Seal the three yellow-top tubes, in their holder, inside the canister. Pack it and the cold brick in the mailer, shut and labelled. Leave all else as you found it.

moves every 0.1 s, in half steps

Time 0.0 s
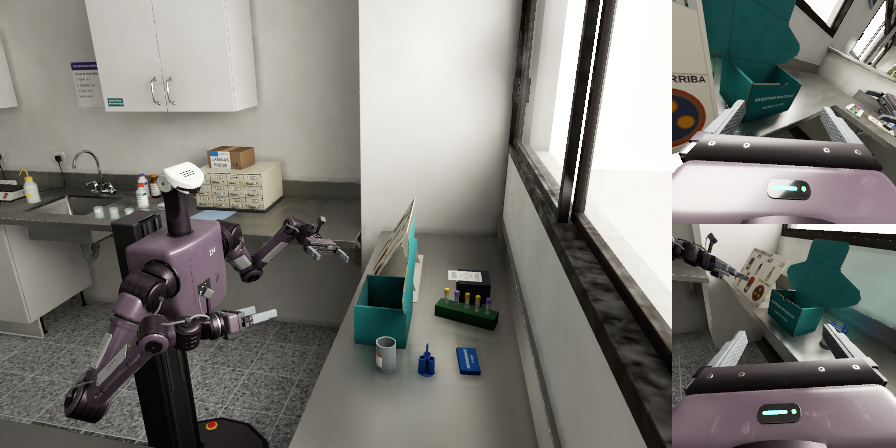C520 R444662533578510562561467428110e332703495 L490666626548509413418470452110e401708697

R498498501 L498498501
R498496501 L498496501
R497488499e500488500 L498488501e500490500
R497478499e500478500 L498478501e500478500
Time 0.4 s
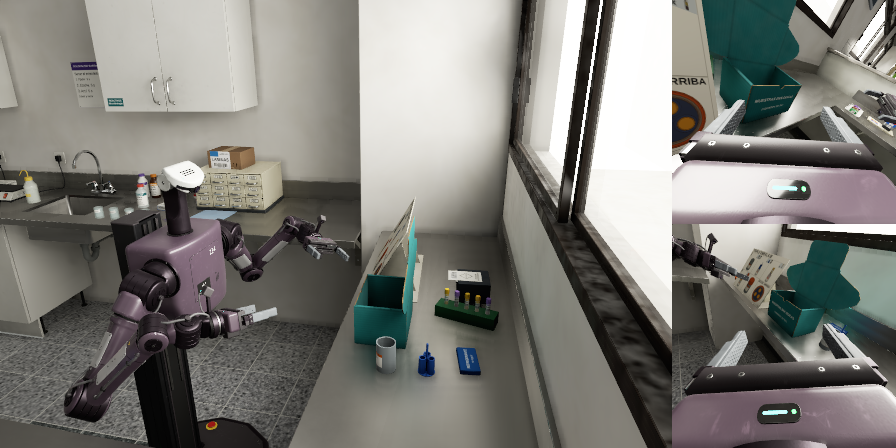C520 R444660533578510562561467428110e332702495 L490665626548509413418470452110e401707697

R498468501e500468500 L496468500e500468500
R496460501e501460497 L496460500e503460501
R496450501e504456494 L498450501e505456502
R498448501e506456493 L498448501e508454503
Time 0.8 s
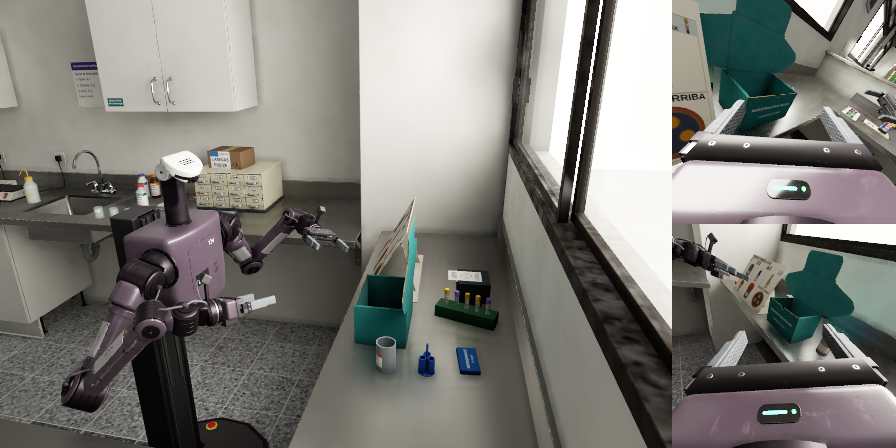C520 R444651533578510562561467428110e333694494 L490655626548509413418470452110e402699698

R498454501e503456497 L498454501e503458501
R497460499e500458500 L498458501e500460500
R497460499e500460500 L498460501e500460500
R498458501e502458499 L497458499e502458499
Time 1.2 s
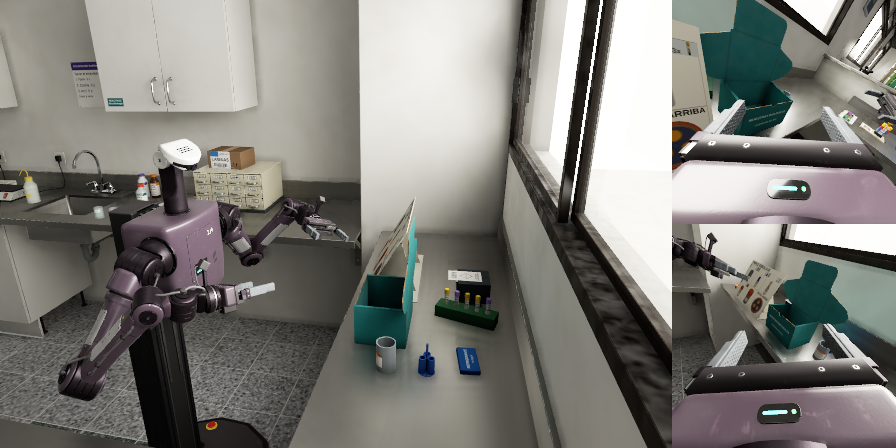C520 R444642533578510562561467428110e333685494 L490646626548509413418470452110e402689698

R498456501e501456497 L497456499e502458499
R498458501e500458500 L498458501e500458500
R496458501e500458500 L496458501e500458500
R496458501e500458500 L496458501e500458500
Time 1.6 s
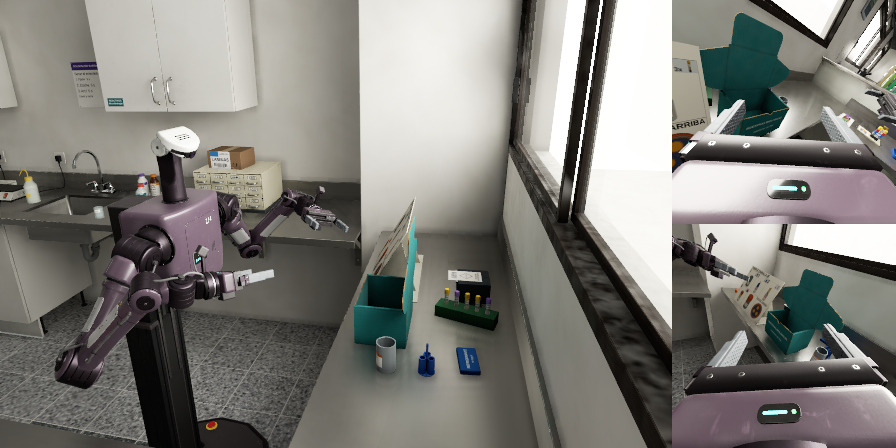C520 R444632533578510562561467428110e333675494 L490637626548509413418470452110e402680698

R497456499e501458497 L498456501e501458502
R497460499e500460500 L498460501e500460500
R498462501e500460500 L497462499e500460500
R498458501e501458497 L497458499e503458501
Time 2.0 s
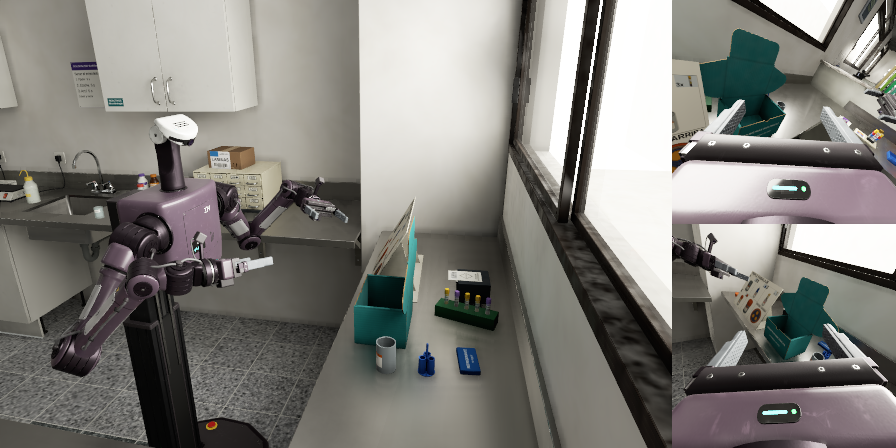C520 R444624533578510562561468428110e333666494 L490628625548509413418470452110e402671698

R496458501e499458498 L498458501e502460499
R496460500e500460500 L496458501e500460500
R497460499e500460500 L496458501e500460500
R498458501e502460499 L498460501e500460500
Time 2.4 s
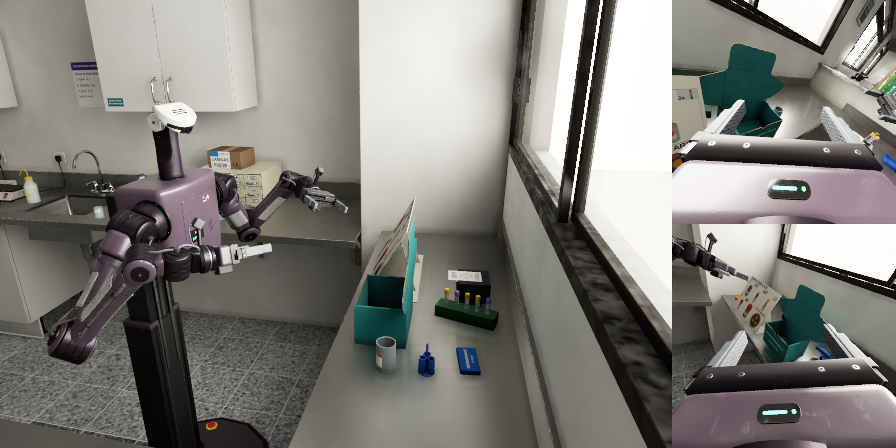C520 R444615533578510562561467428110e333658494 L490619626548509413418470452110e402662698

R498462501e500460500 L498462501e499460498
R498468501e496462506 L498468501e495462498
R496478501e494472507 L497478499e495472498
R496488500e497486503 L496488500e497486499
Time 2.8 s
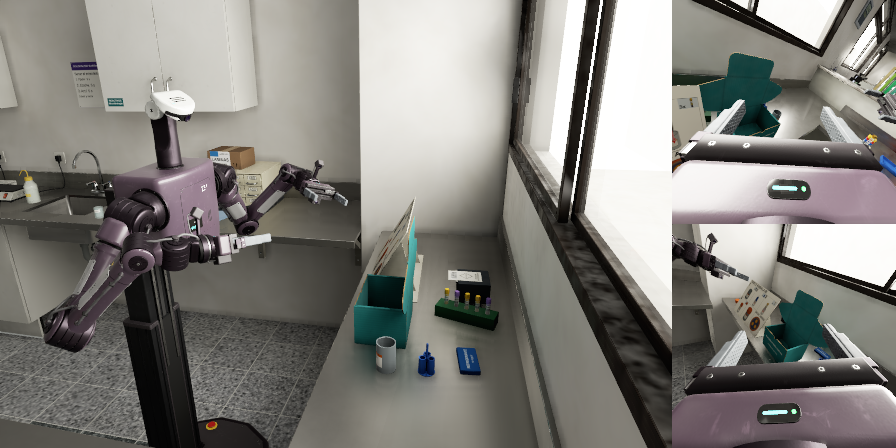C520 R444609533578510562561467428110e332650495 L490613625548509413418470452110e401654697

R497496499
hold
L500498500
hold
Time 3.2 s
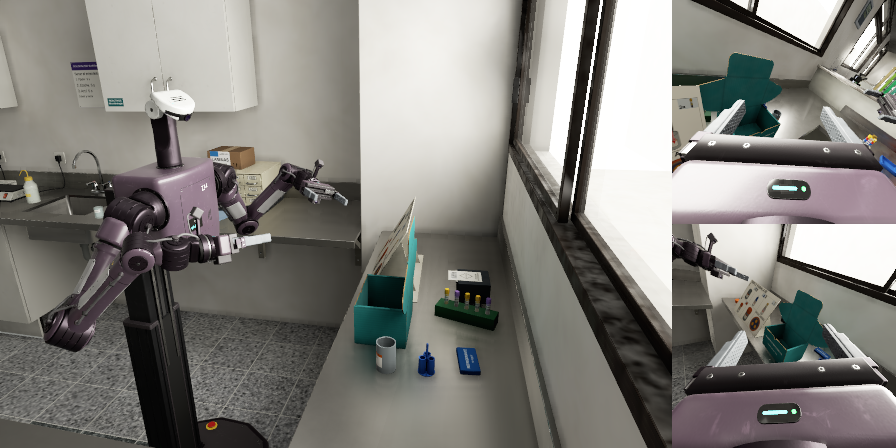C520 R444609532578510562561468428110e332649495 L490613625548509413418470452110e401654697

hold
E510512
E529536
E550562
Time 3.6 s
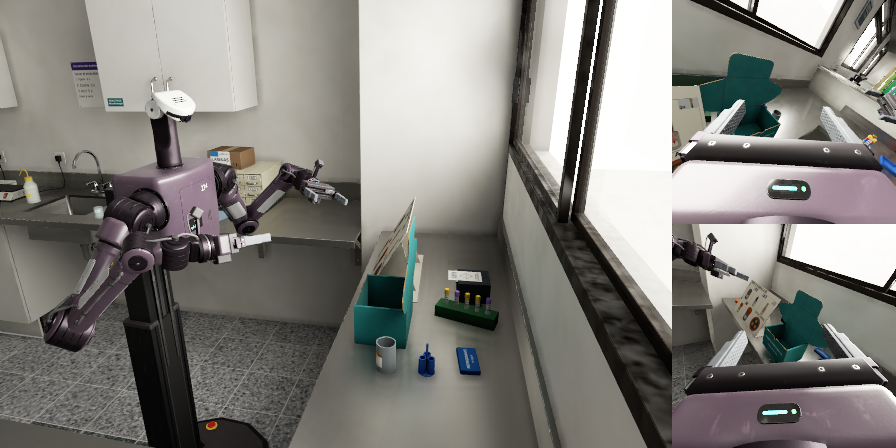C520 R444609533578510562561467428110e332649495 L490613625548509413418470452110e401654697

E559573
E550563
hold
hold
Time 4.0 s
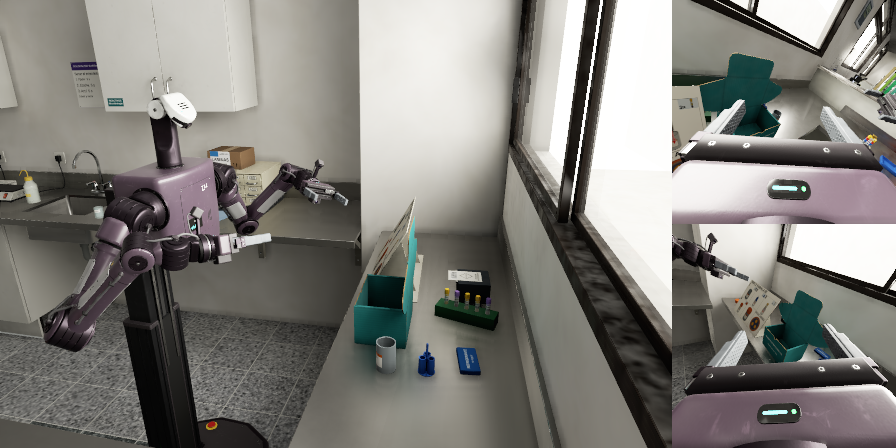C520 R444609533578510562561467428110e332649495 L490613625548509413418470452110e401654697

hold
hold
hold
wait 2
B502499500
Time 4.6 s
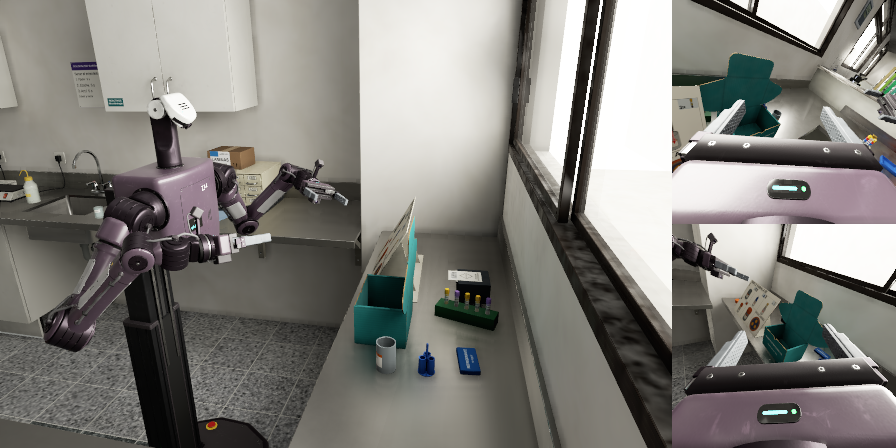C520 R444609533578510562561467428110e332649495 L490613625548509413418470452110e401654697

B509498501
B519495503
B530492505
B539489506
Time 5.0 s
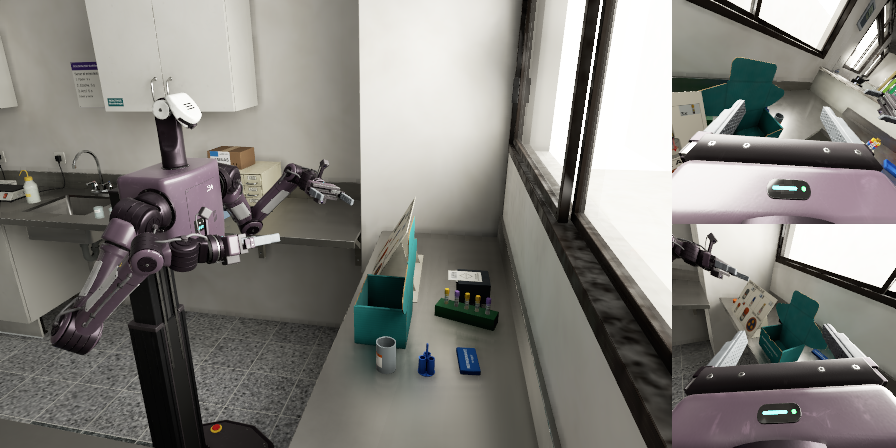C520 R452608529577510563562467429110e340649491 L497613622549509413418470451110e407654693

B546488507
B550487508
B550487508
B549487508
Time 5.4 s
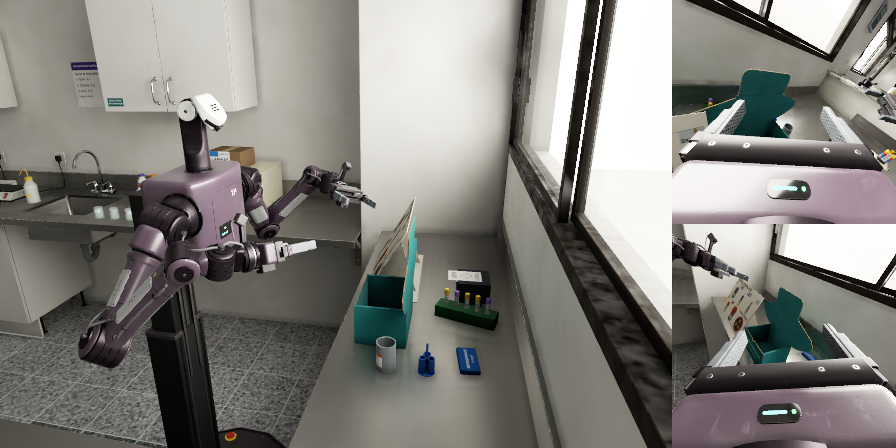C520 R475609518576510564564468430110e361649479 L518613612551509414420469449110e423654683

B546488507
B541489506
B533491505
B523494504
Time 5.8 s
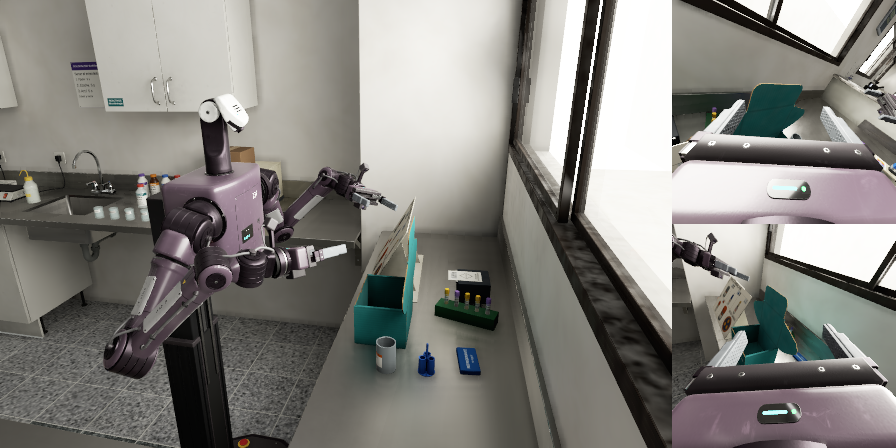C520 R490609511575510566565468431110e379649469 L531613607552509415420469448110e437654674

B512497502
hold
hold
hold
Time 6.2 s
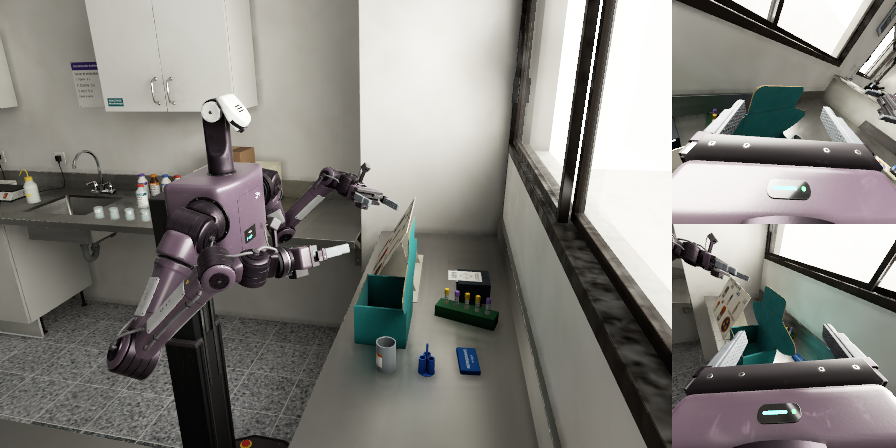C520 R491609511574510566565467432110e382650468 L533613606553509415420470447110e439654672

L502500500
hold
hold
hold
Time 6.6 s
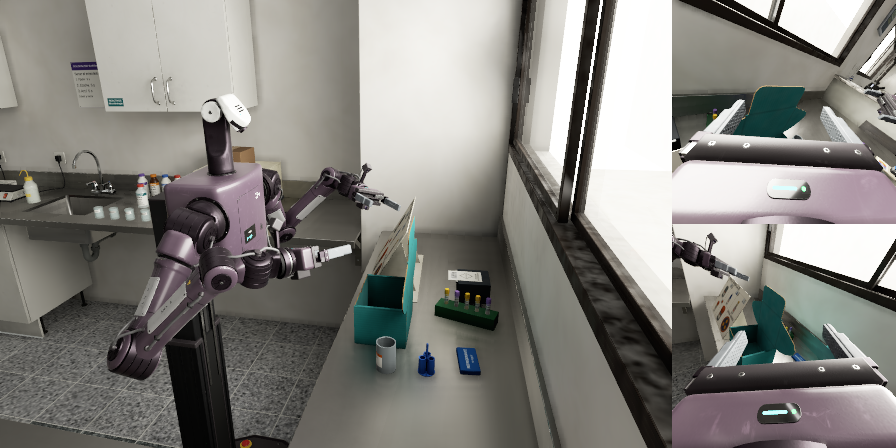C520 R492609510574510566565468432110e382649467 L534613606553509415421470447110e440654673

hold
hold
hold
R520524501496498506460
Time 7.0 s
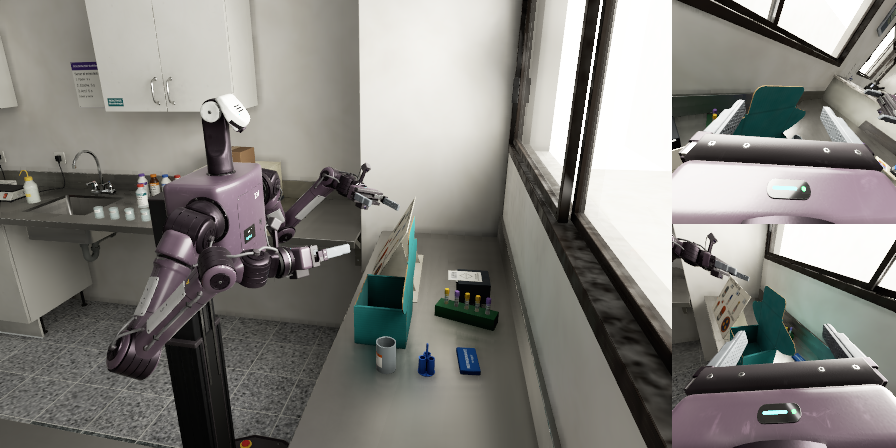C520 R492609511574511566565468432110e382649467 L533613606553509415421470447110e440654673

R542552502491496514460
R554568501489496519460
R558576501487496521500
R558580501485494523460
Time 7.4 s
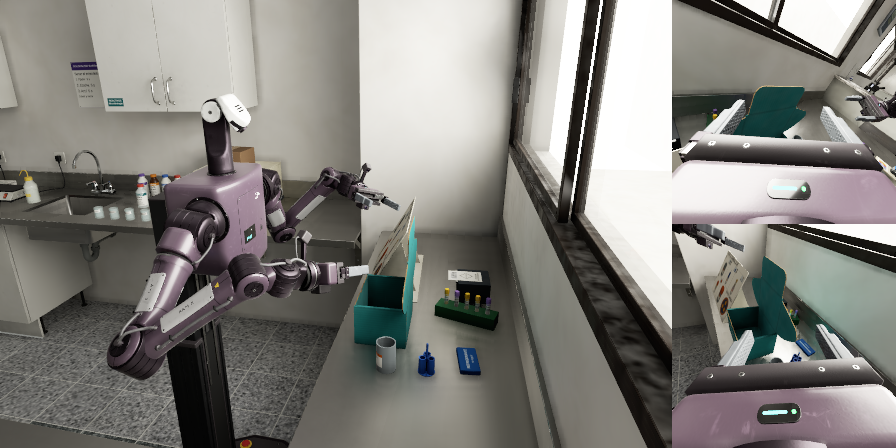C520 R505625511569527567573472437083e389641457 L533613606553509415421470447110e440654673

R558580499485494523460e566456457
R558580499485496523460e577472472
R558582499483496523469e587488488
R558580501483494523500e596502503
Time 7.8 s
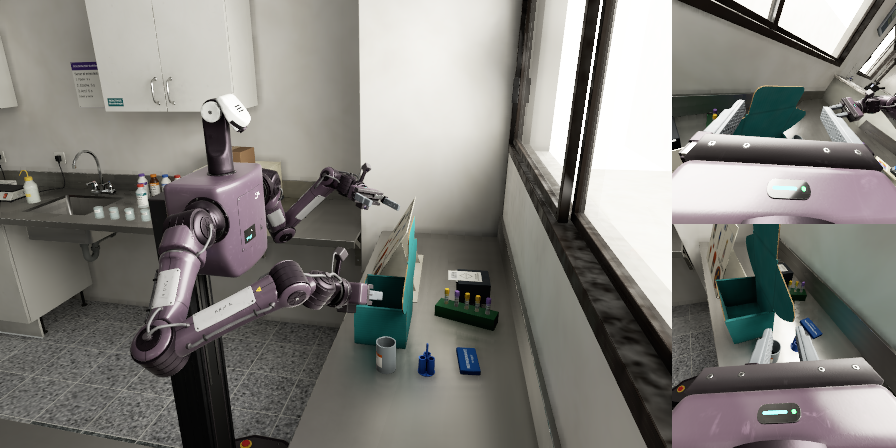C520 R518643511560546566579478443030e405634451 L533613606553509415421470447110e440654673

R560578503485494523500
R560578505485494525500
R558576505483494525500
R559572509483494523500
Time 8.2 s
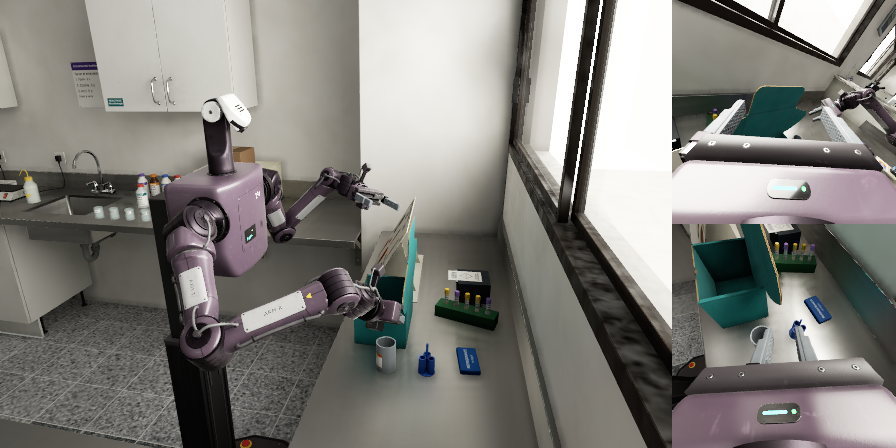C520 R532660512546563562585487449030e427635455 L533613606553509415421470447110e440654673

R561570513483496523500e604476535
R563568519483496525500e608458539
R563562519483496523500e609450547
R553550519485496519500e593450549
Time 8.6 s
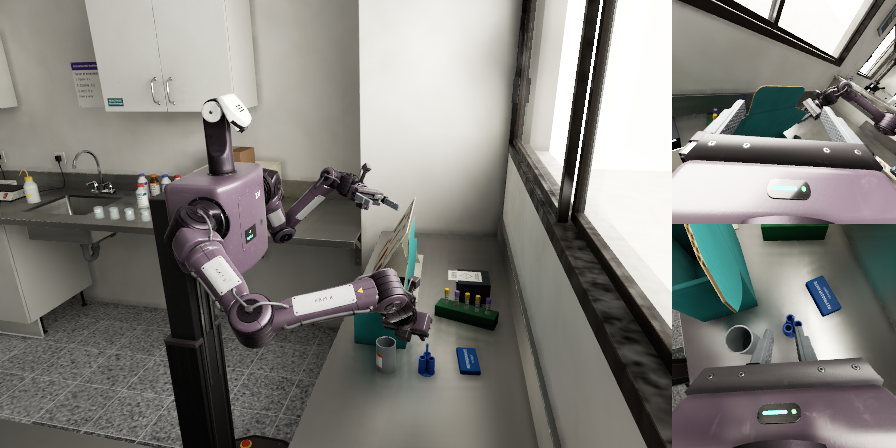C520 R546675516531577555589497454030e450628463 L533613606553509415421469447110e439654673

R539534516489498515500e572454544
R518516509494500508500e542472530
Re515490511
hold
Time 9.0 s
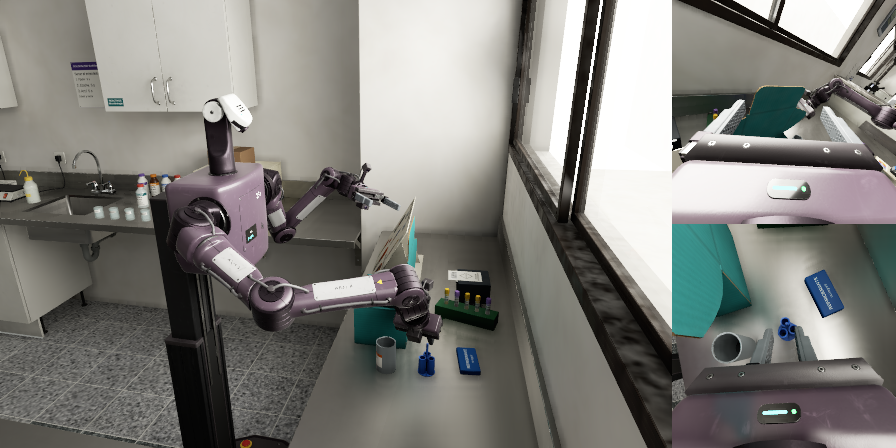C520 R551679518526581552589500454030e459621469 L533613606553509415421469447110e439654673

hold
hold
hold
R509522514e515496515
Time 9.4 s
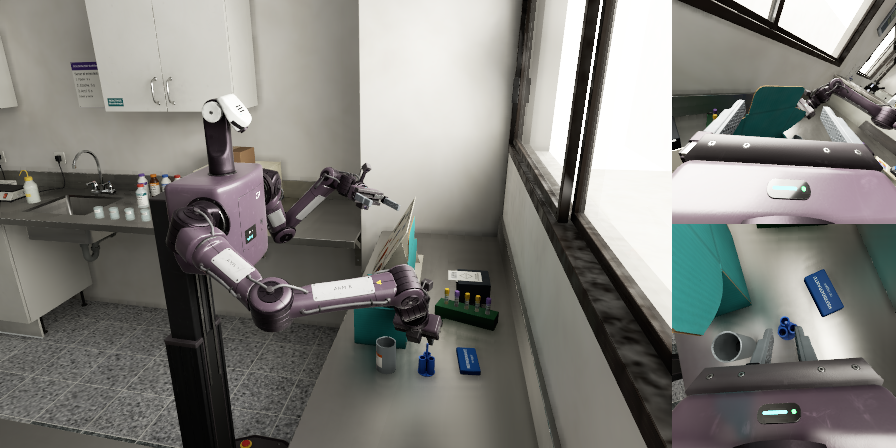C520 R551679518527581552589500454030e459621469 L533613606553509415421470447110e440654673

R519544523e524498531
R517542523e522504533
R509530520e515506525
R501516510
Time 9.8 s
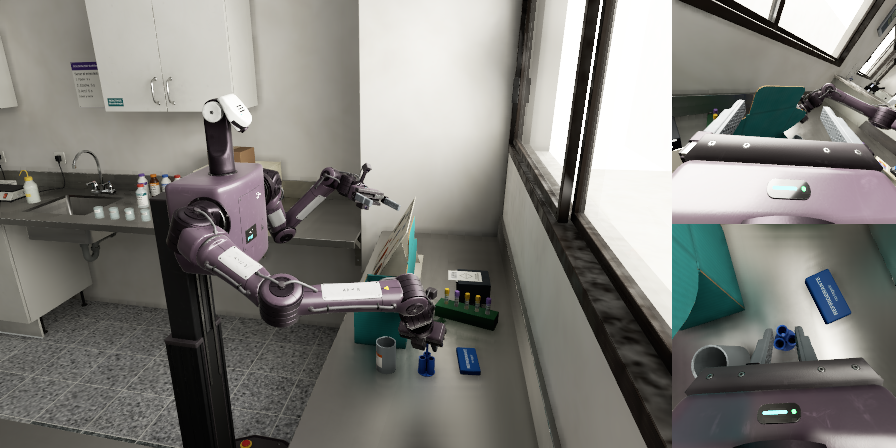C520 R555688523527581552589500454030e463622474 L533613606553509415421469447110e440654673

hold
hold
R496498498500500500470
R498498500
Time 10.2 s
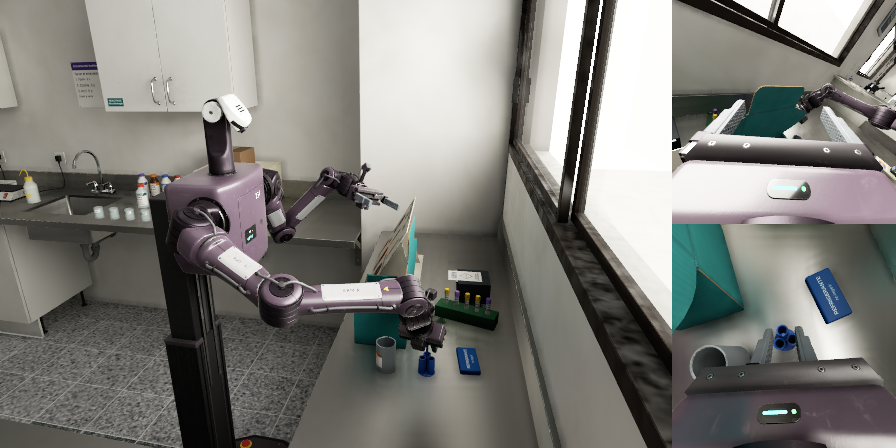C520 R554688523527581552589500454030e463622474 L533613606553509415421470447110e440654673

hold
hold
hold
hold
hold
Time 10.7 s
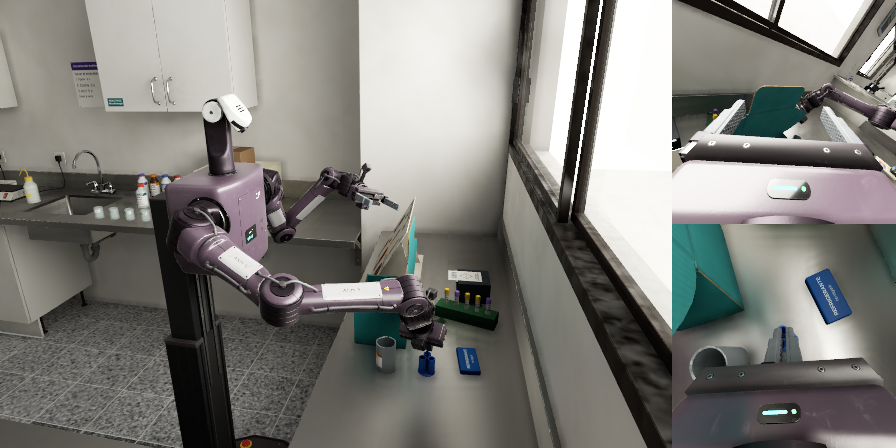C520 R555688523527581552589500454004e463622475 L533613606553509415421470447110e440654673

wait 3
R494496498
R492496498
hold
hold
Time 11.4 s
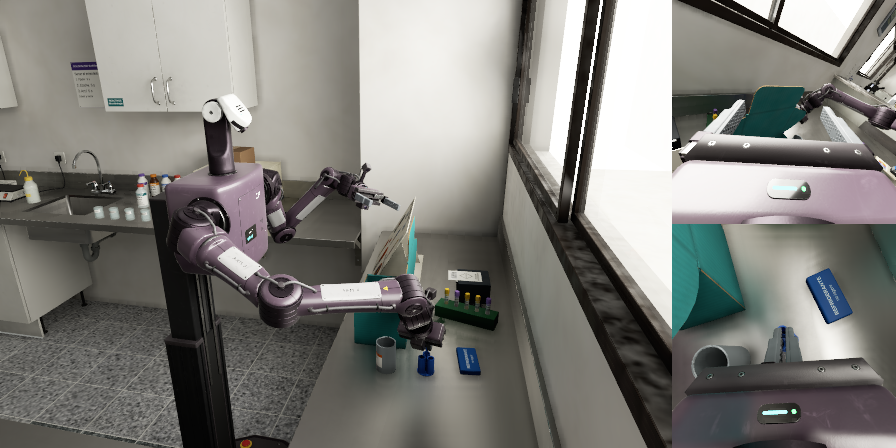C520 R554688523527581552589500454004e463622474 L533613606553509415421470447110e440654673

hold
R487470481500502498500
R474440461500504498500
R455428450500516500500
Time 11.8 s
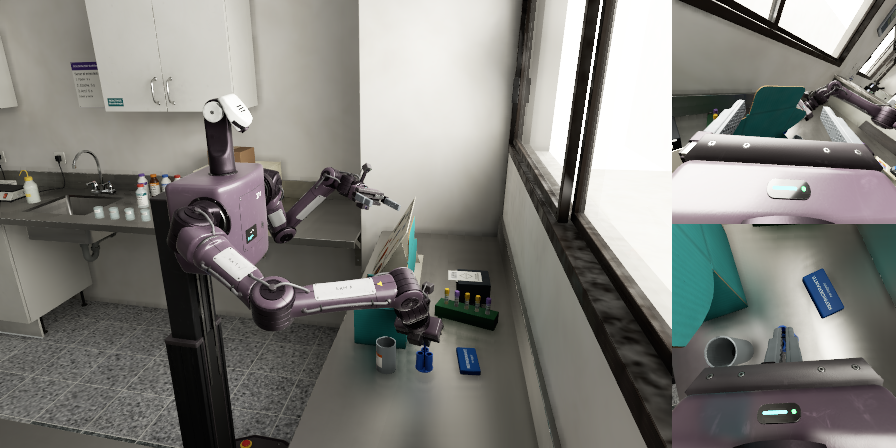C520 R552681519528581552588499453004e459621469 L533613606553509415421469447110e440654673

R440430453500528500500
R430434462500536500500
R426436472502538500500
R419444488502538500500
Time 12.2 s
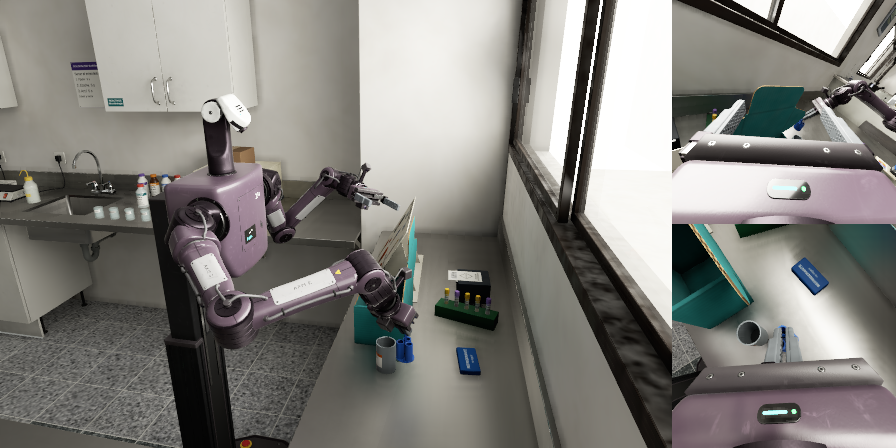C520 R536665509542581541571499429004e441621454 L533613606553509415421470447110e440654672

R418456502500536500500
R427474514500530500500
R441488521502524502500
R467496516502514502500
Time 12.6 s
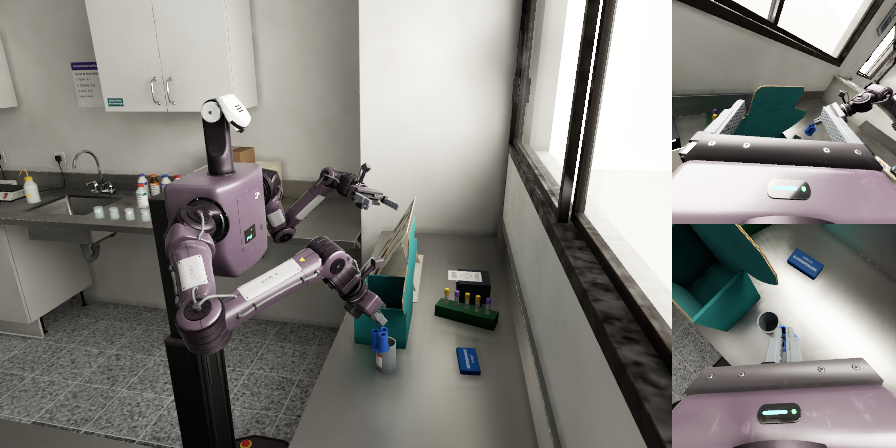C520 R521661512550581532554500416004e429620448 L533613606553509415421470447110e440654673

R488500507500504500500
hold
hold
hold
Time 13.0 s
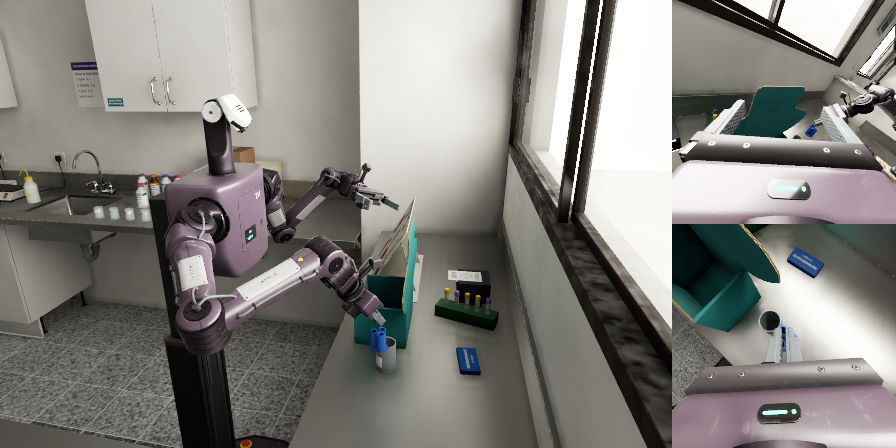C520 R521661513550581532554500416004e429620448 L533613606553509415421470447110e440654673

hold
R507500524
R519504549500498500500
R523508561
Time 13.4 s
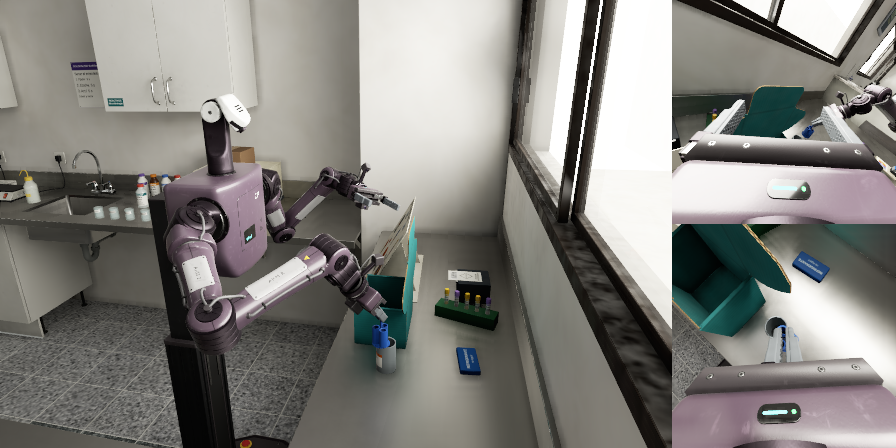C520 R523661518550581532554500416004e433621450 L533613606553509415421470447110e440654673

R521508557
R514510541
R505514522
R498516508
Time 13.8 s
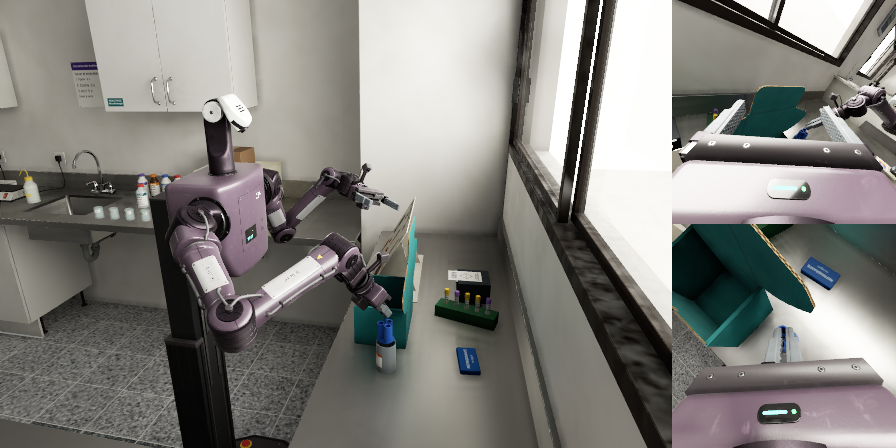C520 R527665528549581532555500416004e441624455 L533613606553509415421469447110e440654673

R496520500
R498522498
R498526498
R498540498
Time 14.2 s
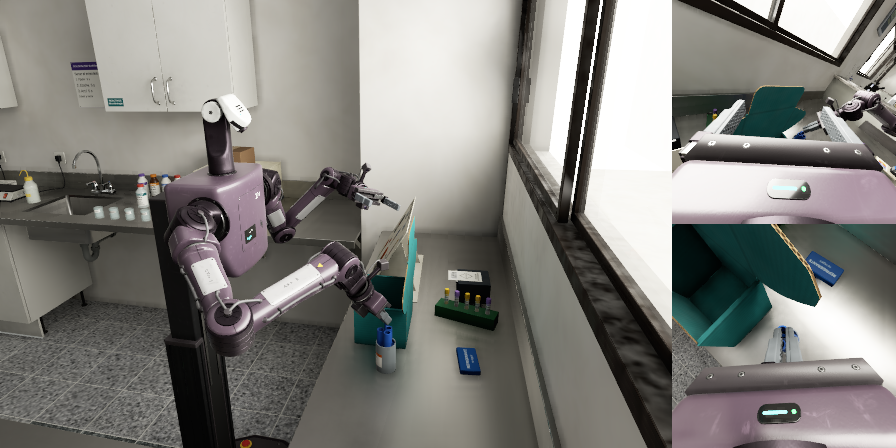C520 R527671528549581532555500416004e439626455 L533613606553509415421470447110e440654673

R498554498
R496560500
R496556500
R496542498
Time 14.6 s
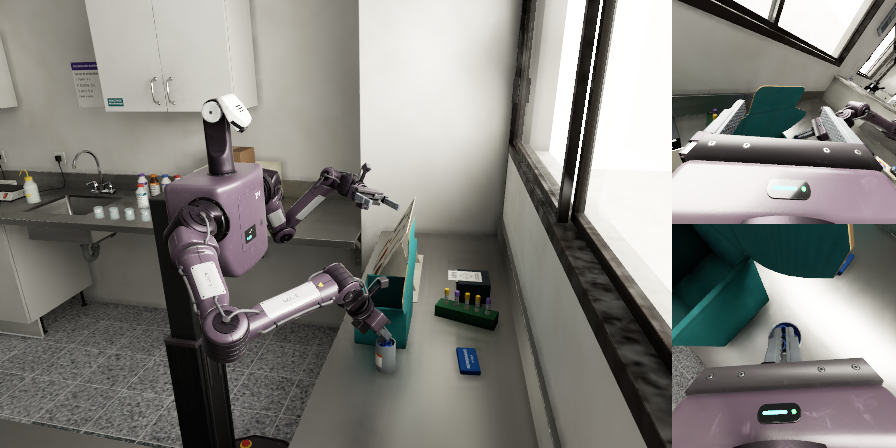C520 R527683528549581532555500416004e436631456 L533613606553509415421470447110e440654673

R498530498500500500511
R498516498
hold
hold
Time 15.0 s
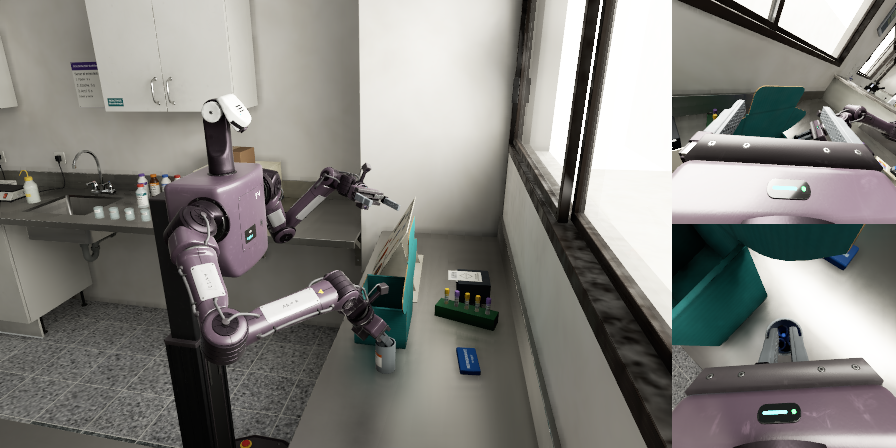C520 R527686527549581532555500416015e435632456 L533613606553509415421470447110e440654673

R498498500
hold
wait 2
R498468498500500500540 L498516500508494506460
R494440496500502500540 L500536500519488513460
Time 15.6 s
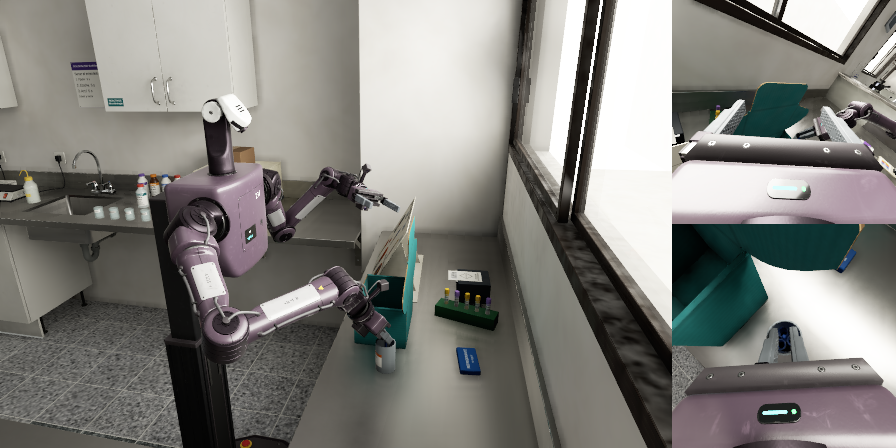C520 R527682527549581532554500416015e436631456 L533616606555514418423470444110e439654673

R473440487500512498540 L500548498523486519460
R455462478502522496540 L502556498525484521500
R455496480502524498540 L500558498527482521500
R465524488502520500540 L500560498529482519460
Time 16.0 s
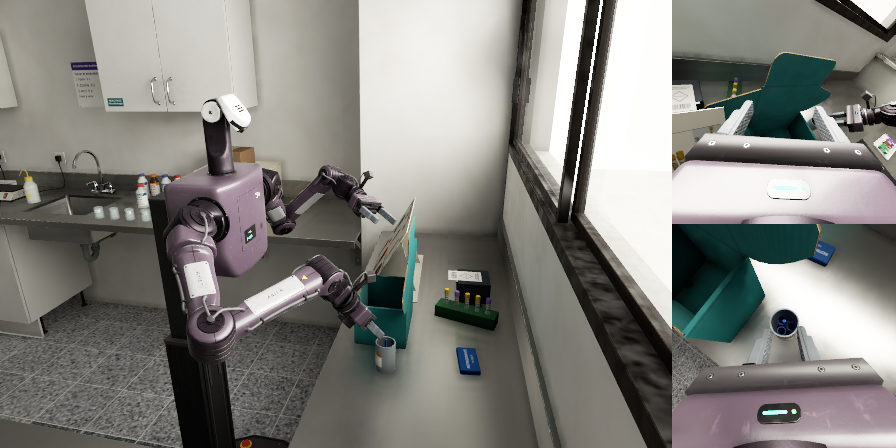C520 R519677524555580525541500409044e430628452 L534628606560538430436471429080e440648679

R482524495500510500540 L504562498529482519460
R494510496500502500534 L504566498527480521460
R500500498500500500500 L502570498527480521473
L498572498527480519500
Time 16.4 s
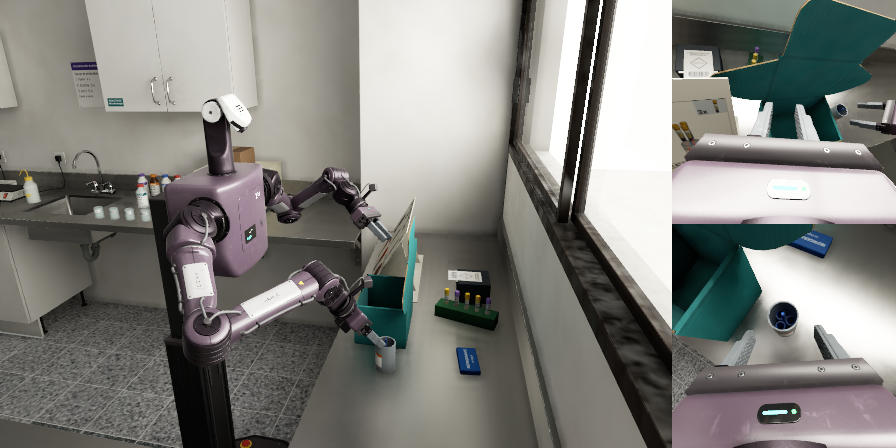C520 R518679523555580523539500408085e428629452 L535641605562558447449477417032e446640685

L494574500527480519500e547456520
L490574499525480517500e555442517
L484574503527478517500e567442509
L478572509527478517500e569472486
